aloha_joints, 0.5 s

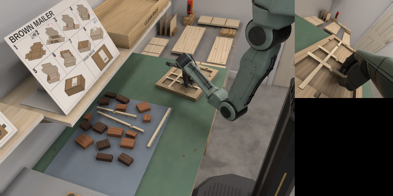R joints 32 5 106 -35 -94 63, 419 -344 36, 2 -2 -100, -21 -98 1, 17, tips 20 38 148, 31 75 150, 8 74 150, -13 51 73. Torso joints 668. Base. Camera 122 996 1050, 30 -71 -64, -93 -36 -3
[0.562, 0.082, 1.844, -0.607, -1.633, 1.102, 0.15, 0.020, 0.038, 0.148, 0.031, 0.075, 0.150, 0.008, 0.074, 0.150, -0.013, 0.051, 0.073, 0.668, 0.000, 0.000, 0.000]

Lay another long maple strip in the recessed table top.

[0.474, 0.135, 1.877, -0.640, -1.750, 1.117, 0.17, 0.020, 0.037, 0.149, 0.031, 0.075, 0.150, 0.008, 0.076, 0.150, -0.013, 0.048, 0.079, 0.668, 0.000, 0.000, 0.000]
